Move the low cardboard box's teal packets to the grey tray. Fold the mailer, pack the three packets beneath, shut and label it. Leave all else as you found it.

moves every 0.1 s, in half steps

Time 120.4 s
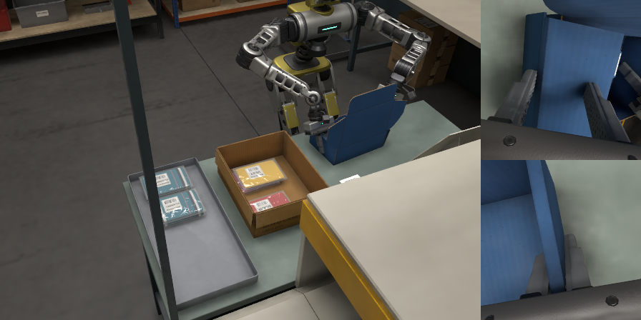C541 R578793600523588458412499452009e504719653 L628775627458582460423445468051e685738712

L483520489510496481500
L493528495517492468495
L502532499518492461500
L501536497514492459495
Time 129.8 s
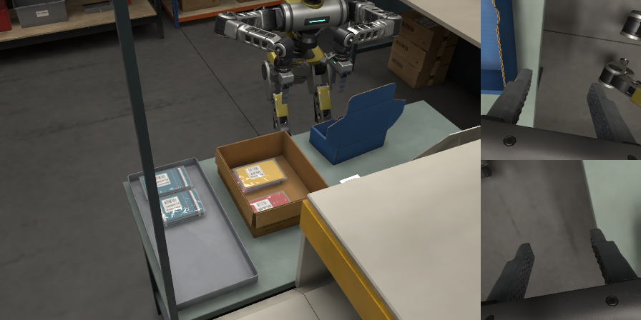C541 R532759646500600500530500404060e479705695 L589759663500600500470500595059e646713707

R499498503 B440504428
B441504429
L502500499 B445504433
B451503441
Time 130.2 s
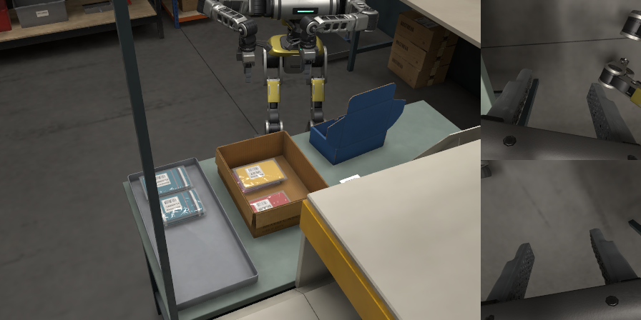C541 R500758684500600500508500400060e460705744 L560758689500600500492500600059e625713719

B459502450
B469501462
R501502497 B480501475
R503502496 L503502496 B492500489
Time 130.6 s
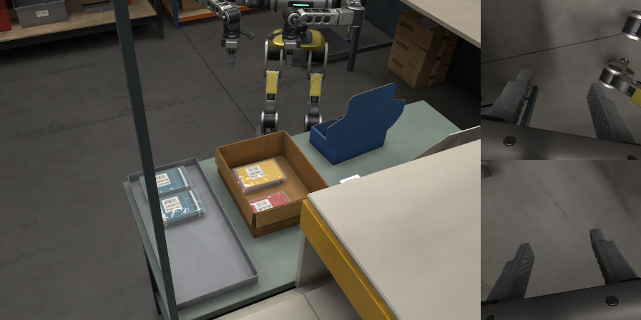C541 R487758708500600499496499400060e454705772 L547758706500600500504500600059e615713727

R504502495 L505502497 B503500493
L503502496 B513500487
B523500475
R496502500 B532499463
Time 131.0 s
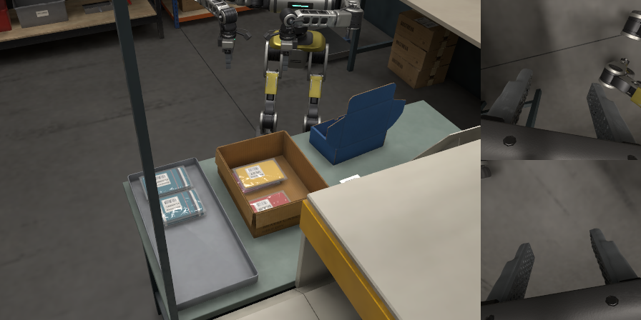C541 R482758707500600500492500400060e452705772 L542758701500600500508500600059e611713720

L497502499 B540498453
B547497445
B553497438
L497502499 B559496432
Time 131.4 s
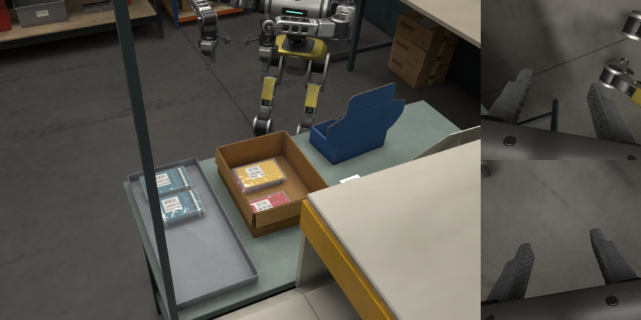C541 R461758703500600500475500403060e442705772 L519758688500600500524500597059e591713695

R498500501 L498500501 B563496427
B565495424
B566495423
L498500501 B566495423
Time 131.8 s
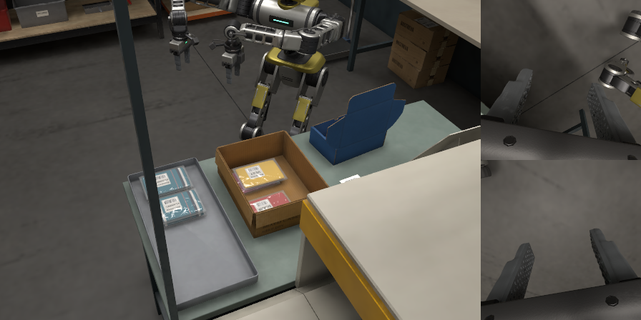C541 R431758703500600500454500411060e428705775 L484758675500600500546500589059e555713666

B564496425
B561496429
B556496435
B550497441
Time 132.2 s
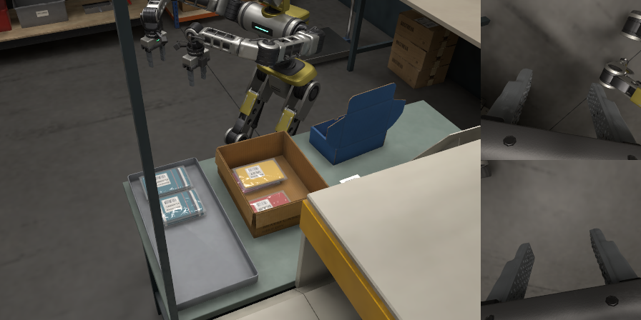C541 R403758710500600500436500424060e416705781 L448759671500600500564500576059e516713646

B543498449
R502500499 B536499458
L502500499 B528499468
B518500479
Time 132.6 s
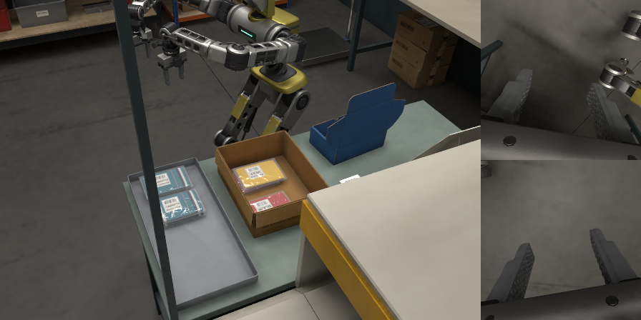C541 R387759716500600500426500433060e410705785 L427759672500600500574500567059e491713639

R502498499 L502498499 B508500490
L504498498 B502500500
B502500509
L500500500 B504500517
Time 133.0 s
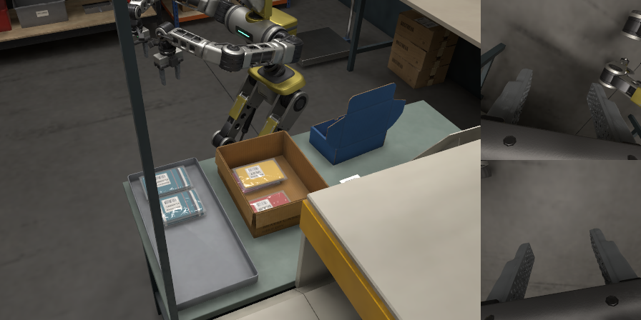C541 R385758716500600500425500433060e408705784 L425758671500600500575500567059e488713637

B507500524
R501500497 L502500499 B509500532
B511501539
B512501545
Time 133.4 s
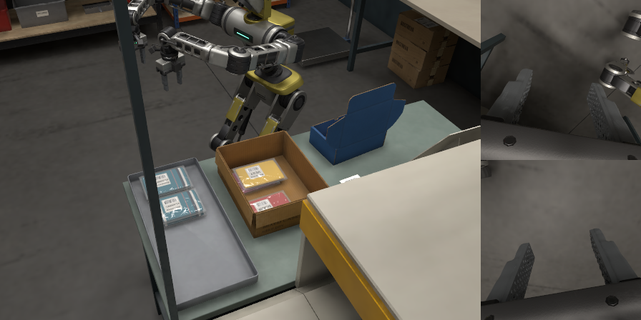C541 R385758700500600500432500427060e401705771 L429758659500600500568500573059e495713632

B513501551
B515500558
B517501563
R501500497 B518501568
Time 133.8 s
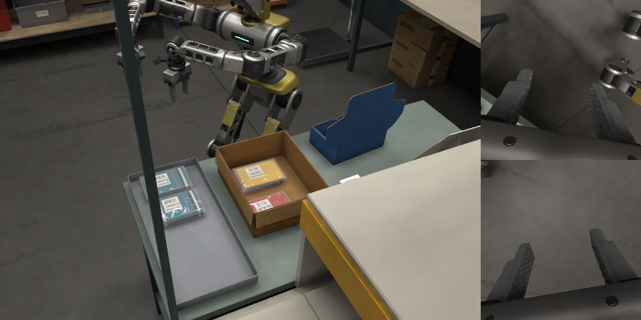C541 R388758672500600500446500416060e392705745 L438758640500600500554500584059e508713624

R501500497 L502500499 B518501572
L502500499 B519501575
B520502577
B521502580
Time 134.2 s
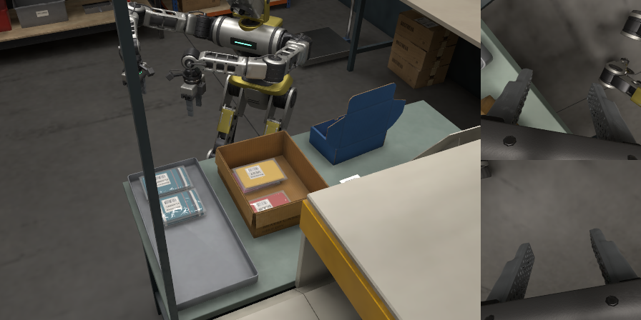C541 R399758637500600500466500406060e387705708 L456758617500600500533500594059e528713618

B521502581
B521501582
B521501581
B520502580
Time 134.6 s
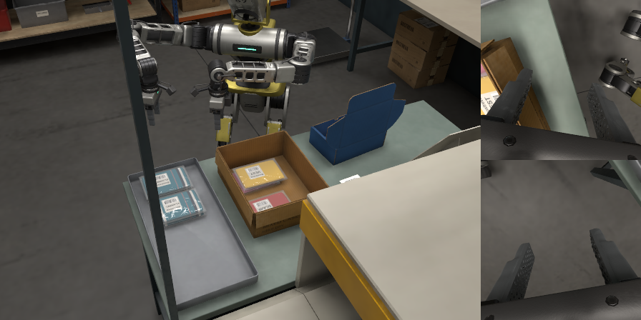C541 R420759603500600500491500400060e390705669 L480758598500600500509500600059e550713616

B520502579
B520501577
B519501573
B518501569
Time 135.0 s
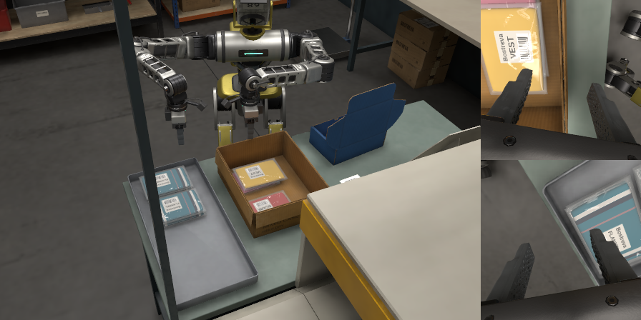C541 R448759576500600500515500401060e403705633 L507759585500600500485500599059e570713620

B517501564
B515501559
B513501554
B512501548
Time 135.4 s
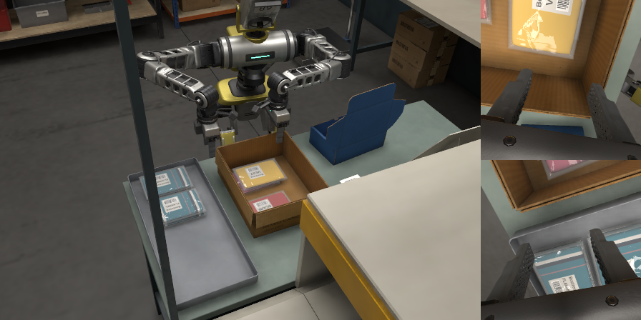C541 R473759561500600500533500406060e419705608 L530759581500600500467500594059e585713626

B511500541
R498500501 B509500534
L497500499 B507500527
B505500519
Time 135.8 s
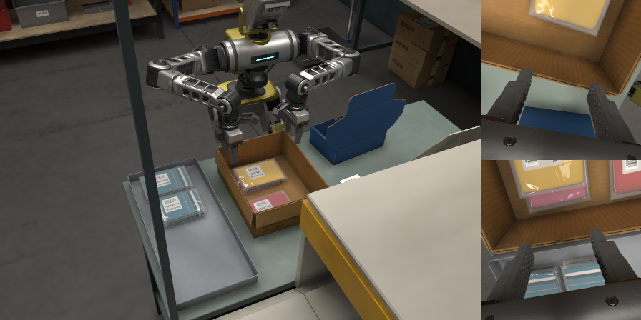C541 R489758554500600500543500410060e430705595 L543758580500600500457500590059e593713631

B503500512
R497500499 L498500501
hold
hold
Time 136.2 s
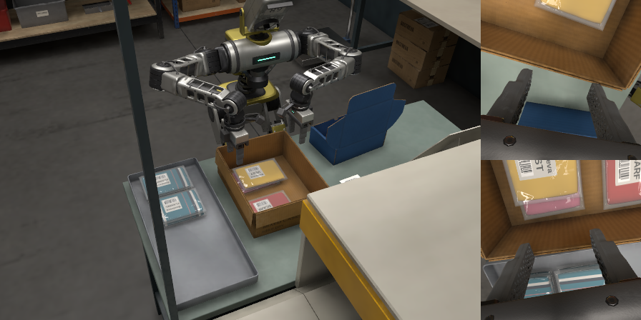C541 R492758553500600500545500411060e432705593 L546758580500600500455500589059e595713632

hold
hold
R503506514493506513500 L477508490507506487500
R506518529490514523500 L458520479510512477500
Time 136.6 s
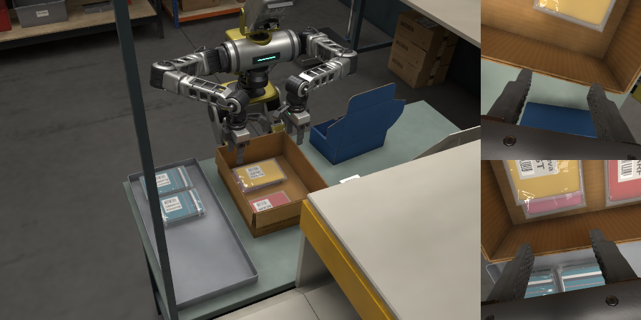C541 R492759555494600497542500409060e432705593 L542760578506600503458500591059e590713631

R501546524492512520500 L462546484509512479500
R495574512495506512500 L485572492505508488500
R490592503498502505500e502528490 L504592498502504495500
R487592498e500530491 L511592503
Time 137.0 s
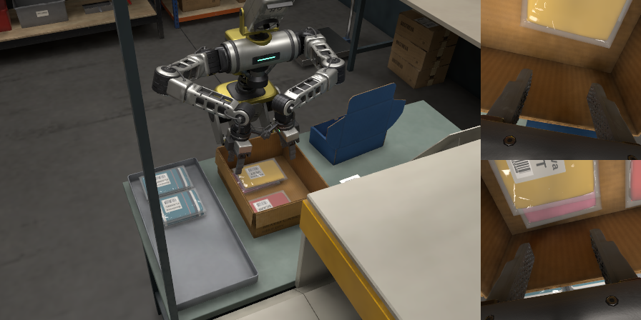C541 R491776557485599494538500407060e435708591 L540776577515599506463500593059e580719627

R492558497 L509558504
R497520499 L504518503
hold
hold
hold
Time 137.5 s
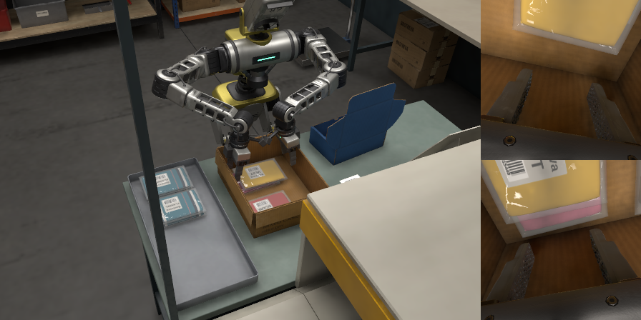C541 R490781557486599494538500407060e435710590 L540781577515599506463500593059e582723627

hold
R500498500
R502498499 L498498501
hold
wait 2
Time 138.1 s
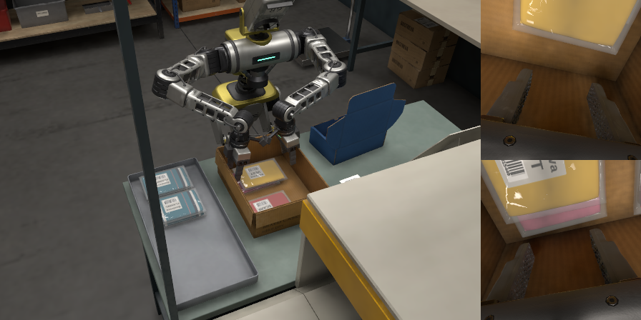C541 R490781557486599494538500407060e435710590 L540781577515599506463500593059e582723627

R495526498 L504526500
R489550497 L507552501
R491552496 L508552503500498500500e504518500
R495538498 L503536501e504512500
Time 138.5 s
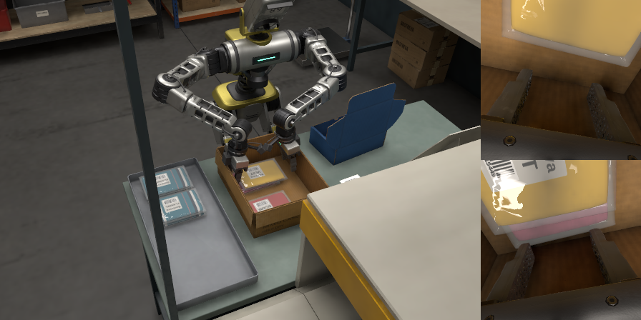C541 R489790556486599495538500407060e435714589 L542790578515599506462500592059e583727627

R503520505503502492500 L493518495496502509500
R511506508505502484500 L480508488495504516500
R516502510506504481500 L476502485493504517500
R516502510509504482500e487504505 L475502486491504518500
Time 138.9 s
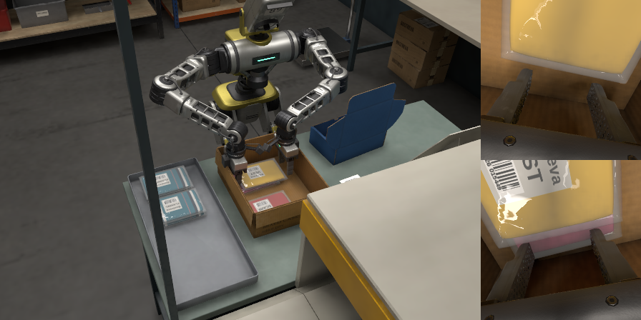C541 R491792558497600499535500406060e432717590 L537792575504600501464500593059e584729627

R518500509506502486500e495498503 L477500490492502515500
R517500507503500489500e498500501 L480500492497500511500
R517498507e502502499 L482500496
L483498498498500505500
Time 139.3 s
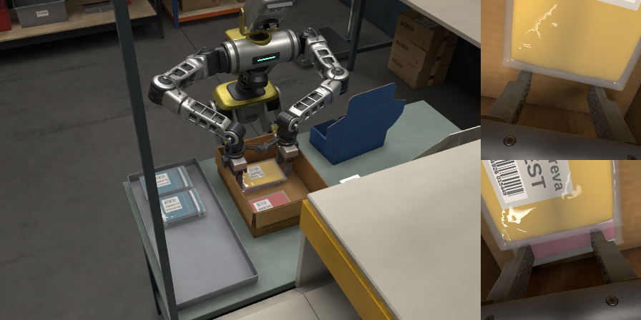C541 R493792558501600501535500406060e431717591 L536792574499600499465500594060e585730627

R513490504 L486490498
R512478505 L486478498
R512454505 L486454498
R512430505 L486430498
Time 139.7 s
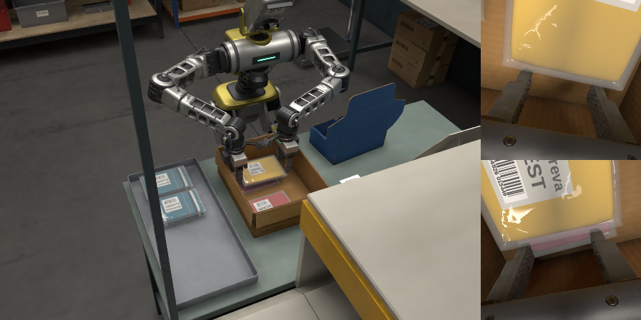C541 R493785558501600501535500406060e430715591 L536785574499600499465500594059e585728628

R512420505 L487418498
R512418505 L486418498
R512418505e502468508 L486418498e492454502
R512424505 L486424498
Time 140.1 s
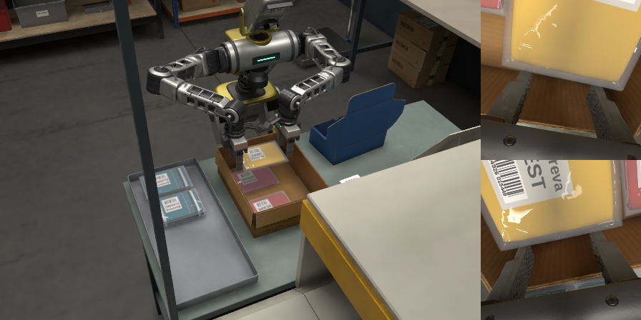C541 R493768558501600500535500406060e429709593 L536768574499600499465500594060e585719628

R512452505 L486452498
L486482498
hold
hold
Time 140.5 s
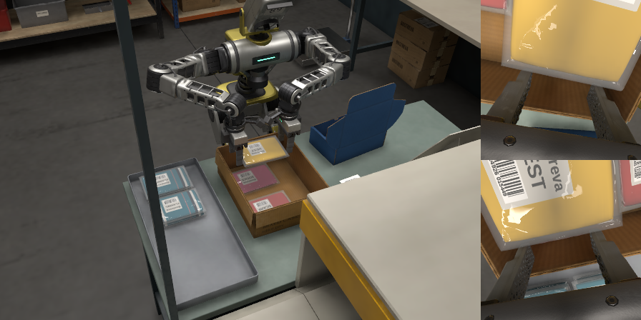C541 R493764558501600501535500406060e429707594 L536764574499600499465500594060e584716628

R547498534 L521498532500498504500
R582498563502496495500 L553498563500496504500
R597496573501494497500e552478482 L569498577498494505500e607498546
R596496572501494497500e563474483 L567498573
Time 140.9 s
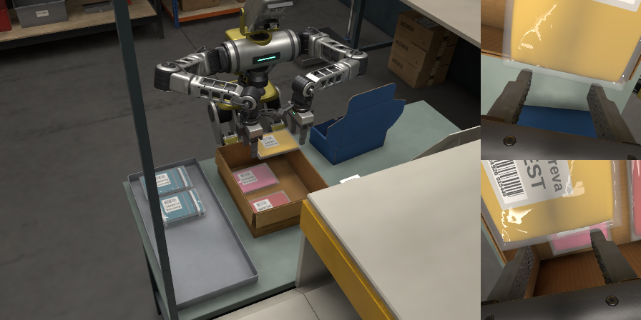C541 R507764570501600501538500407060e436705591 L549764587498600499462500592060e601716634

R600498567502494495500e572478483 L571498567499496503500
R606498560 L577498561500496504500
R608498556502496495500 L581498555500496504500
R611498553500496496500 L581498552500496504500
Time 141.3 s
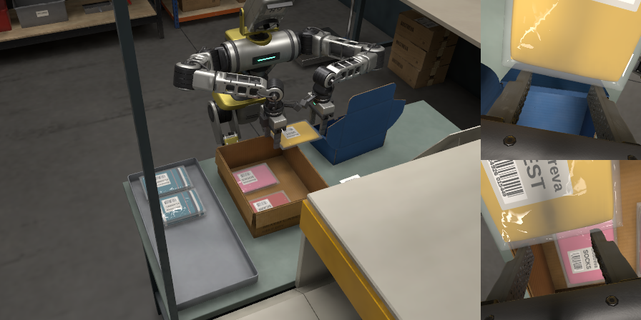C541 R527764582501600501541501409061e453701587 L569764600499600499458501591060e620717648

R610498551500496496500e600488497 L582498550
R613496552502496495500e599490505 L584498549500498504500
R613496552501496493500e600496511 L584500549500496504500
R611498553501496493500e599500516 L582500550
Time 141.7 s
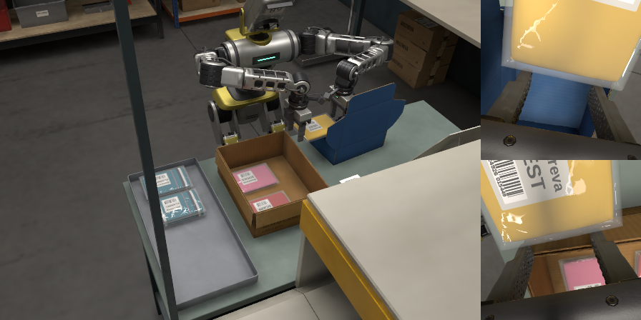C541 R549764591500600501544501410061e474699588 L590764611498600499456500590060e633720666

R611498553501496493500e600504522 L582498550499498503500
R611498553502496495500e602508530 L582498550499496503500
R613498552e602512539 L584500549
R610504551501498493500e595518543 L580506546500498504500
